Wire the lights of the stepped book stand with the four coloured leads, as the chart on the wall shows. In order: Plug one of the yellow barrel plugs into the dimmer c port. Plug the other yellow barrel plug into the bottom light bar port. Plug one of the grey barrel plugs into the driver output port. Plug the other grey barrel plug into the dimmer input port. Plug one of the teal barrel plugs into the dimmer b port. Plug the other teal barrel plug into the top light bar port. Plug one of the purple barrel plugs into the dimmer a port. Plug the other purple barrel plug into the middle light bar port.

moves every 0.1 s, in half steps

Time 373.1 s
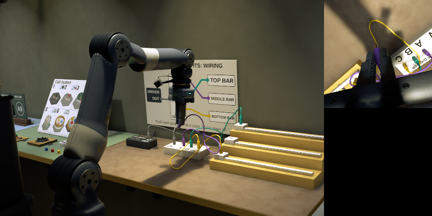C511 R516582591493600496454500589010e466510529

R548474504513468480500
R549476502512470482500
R549476502514470483500
R548474504516468484500
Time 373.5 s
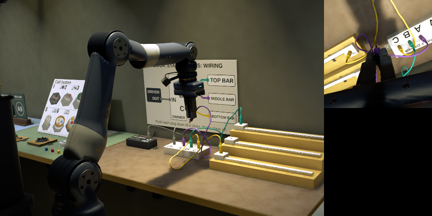C511 R526577591505600505436500577010e466509526

R548474504516468484500
R548474504517470485500
R551474503517470485500
R550476505518470488500
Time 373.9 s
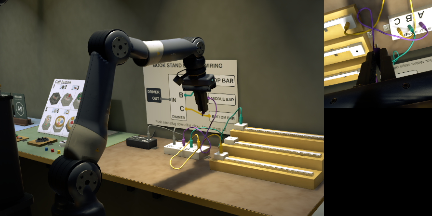C511 R538571592515597521418500557010e467508523

R548476504519470489500
R548476504519470489500
R550476505521468490500
R552484506522468493500
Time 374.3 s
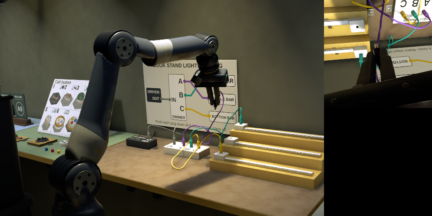C511 R549566594515591539407500536010e472509521

R553492504521470495500
R544514503521470495500
R534534503522470496500
R519548503523470498500
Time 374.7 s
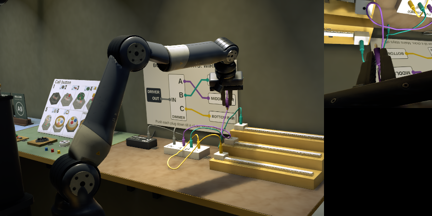C511 R559569595508583555401500514010e481513521

R509552501523470498500
R501550498520472499500
R498546499516478501500
R498544499511484502500
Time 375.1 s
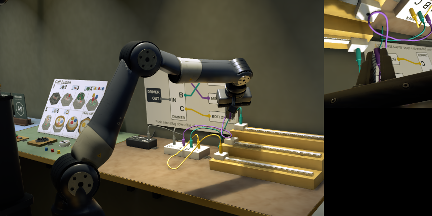C511 R560580595495574567400500493010e489518521

R498536499504492501500
R498520499503496499500
hold
hold
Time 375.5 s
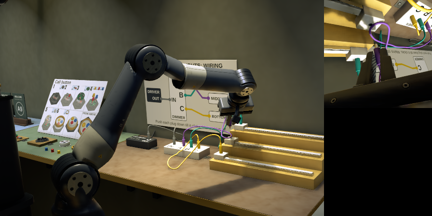C511 R560585595492572569401500489010e491519521

hold
hold
R478498497
R457500495
R454508493
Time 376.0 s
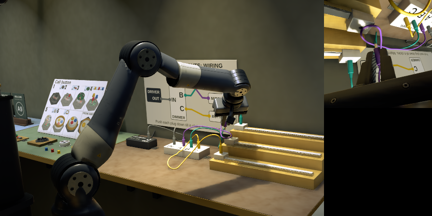C511 R555585595493572569401500489010e488517520

R470518492
R500520493
R527518492
R539512492
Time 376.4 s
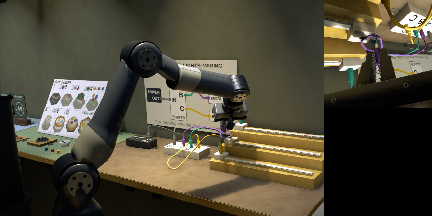C511 R556590593492572569401500489010e488517520

R533506493
R522508496498502499500
R511512498
hold
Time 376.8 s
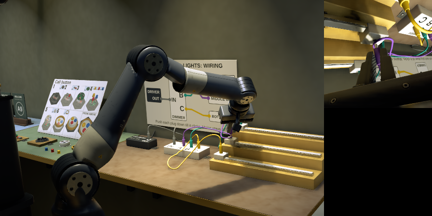C511 R561592593493572569401500490010e492520521

R498502499
hold
hold
R502496494
R505496489
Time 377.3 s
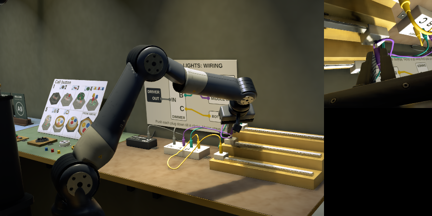C511 R561592592493572569401500490010e492520520

R504502491
R501508496
R492506504
R484502513
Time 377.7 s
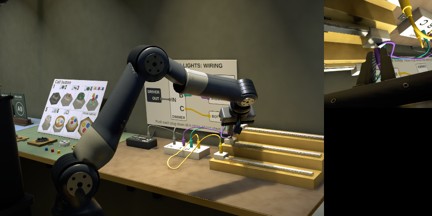C511 R561593592493572569401500490010e493520520

R478498519
R478498519
R478498519
R479498517
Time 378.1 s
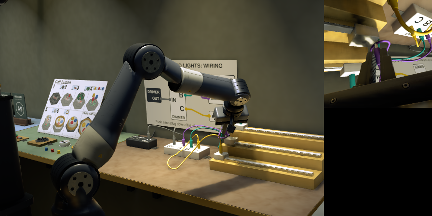C511 R557593596493572569401500490010e490519522

R487498508
hold
hold
R506494494
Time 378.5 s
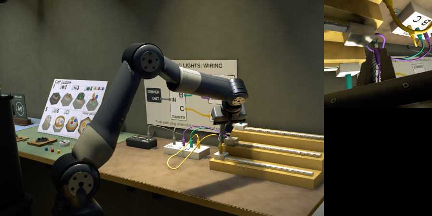C511 R555593597493572569401500490010e489518522

R512492489
R519494482
R523496480
R518498483
